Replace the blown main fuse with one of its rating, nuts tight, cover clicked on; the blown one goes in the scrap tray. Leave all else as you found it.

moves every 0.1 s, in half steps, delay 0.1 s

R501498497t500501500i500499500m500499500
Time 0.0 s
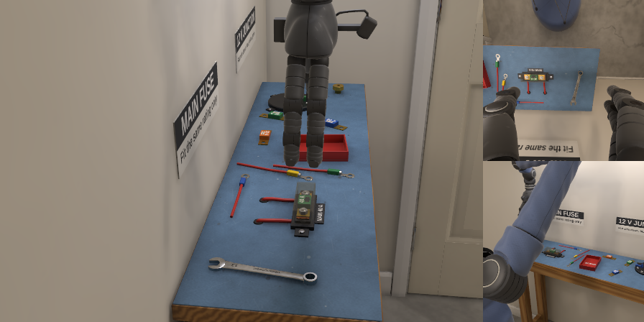C526 R523586446500600500480500402152t500408677i515590678m485590678e591482532

R503502501500494500500t500509500i500491500m500491500
R502508508500484500500t500512500i500488500m500488500
R504518518500470500500t500511499i500489499m500489499
R503530530500456500500t500508499i500490499m500490499
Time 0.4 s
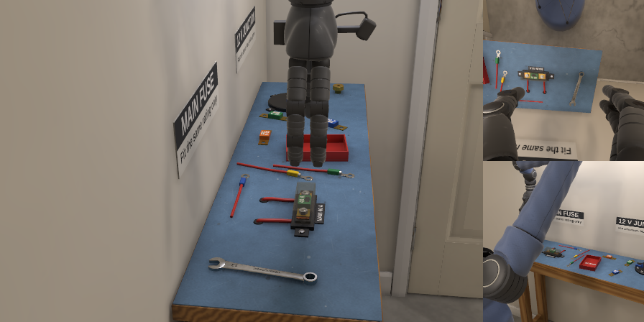C526 R523588447500600500488500401138t500419677i515579679m485579679e591482532

R504538539500444500500t500506500i500489500m500489500e505504528
R504540541501438502500t500506500i500488500m500488500e507502527
R504540539501438502500t500506500i500488500m500488500e507504527
R504540541500438500500t500507500i500488500m500488500e507506527
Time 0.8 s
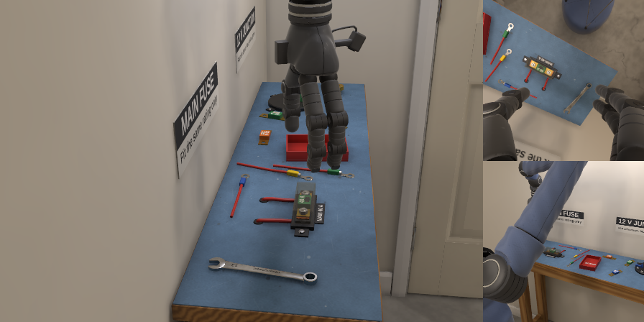C526 R523596456499600500530500405116t500427677i515566678m485566678e592483538

R503542541500436500500t500508500i500488500m500488500e506506525
R504542541500436500500t500509500i500488500m500488500e506504525
R504540541500438500500t500509500i500488500m500488500e505504523
R504540541501438502500t500509500i500488500m500488500e505506523
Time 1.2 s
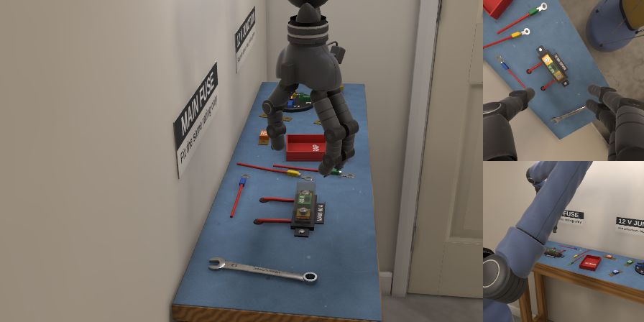C526 R524606465500600500570500429091t500437677i515551678m485551678e594483543

R504542541501436502500t500509500i500488500m500488500e503506522
R504542541500436500500t500510500i500488500m500488500e502506520
R501538531500446500500t500510500i500495500m500495500e500506513
R504532518500460500500t500512500i500495500m500495500
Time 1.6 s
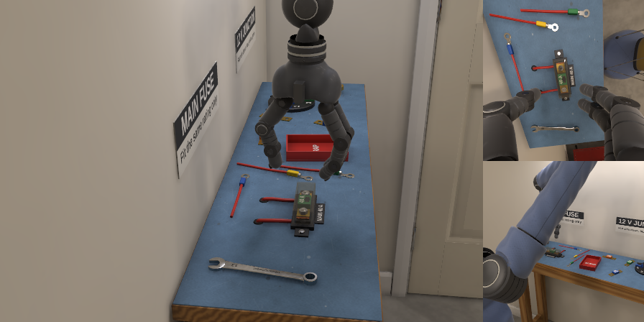C526 R524615474500600500595500468066t500449677i515537678m485537678e595484548

R504522507500476500500t500512500
R503512501t500507500i500499500m500499500
R502506499t500508498i500492498m500492498
R501502497t500504500i500499500m500499500
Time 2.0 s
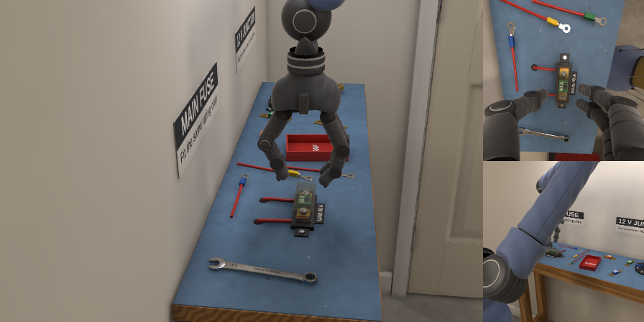C526 R525620476500600499599500483051t500461677i515534678m485534678e595485549

Rt500508499i500495499m500495499
Rt500515497i500491498m500491498
Rt500500501i500502501m500502501
hold
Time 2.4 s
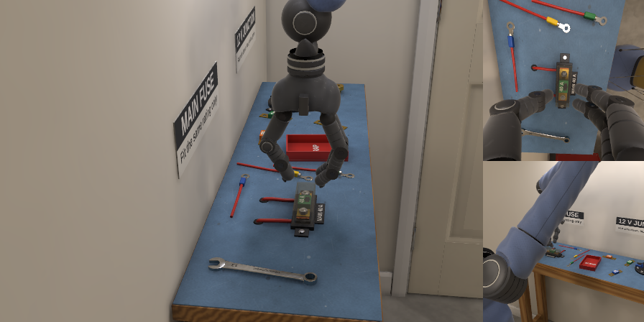C526 R525620476500600499598500483031t500473675i515526676m485526676e594485549

Rt500492502
Ri500503500m500503500
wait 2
R501496497
R503494495
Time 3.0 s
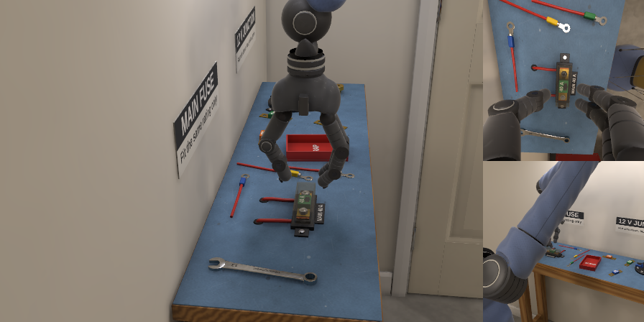C526 R525620476500600499598500483045t500465677i515533678m485533678e594485549

hold
hold
R501500497t500501500
R501508497i500499500m500499500
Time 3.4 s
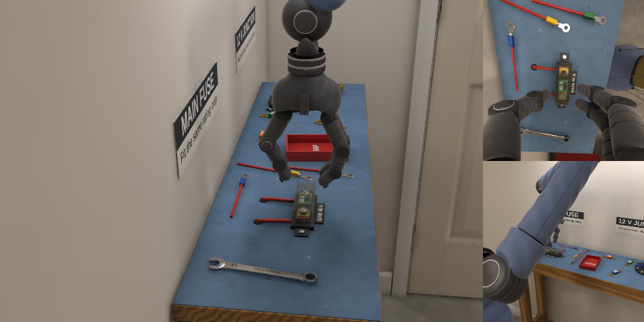C526 R525620476500600499598500483045t500465677i515533678m485533678e594485548

R501518497
R503532497
R503544497
R501540497e481522500
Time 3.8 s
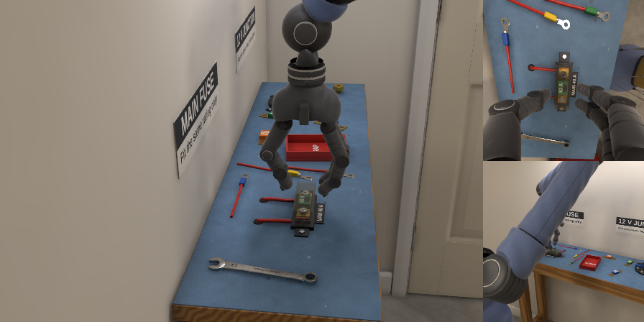C526 R525624476500600499598500482044t500466677i515532678m485532678e592488549

R502526499
R504514499501500502500
R503506497
R501502497
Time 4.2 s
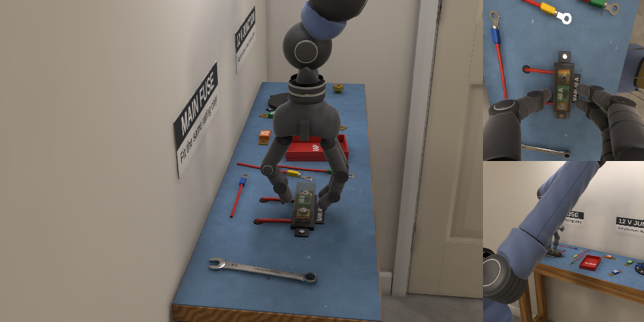C526 R525631476500600500598500483044t500466677i515532678m485532678e590491548

hold
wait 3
Rt500506500i500495500m500495500
hold
Rt500506500i500495500m500495500
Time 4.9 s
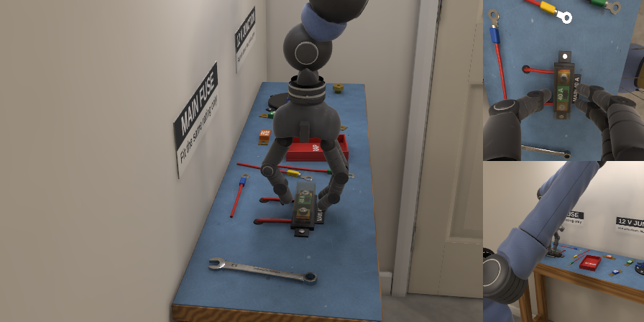C526 R525632476499600500598500483041t500467677i515531678m485531678e589491548

Rt500506500i500495500m500495500
Rt500500499i500496500m500495500
Rt500499499i500495500m500495500
Rt500508498i500496499m500496499
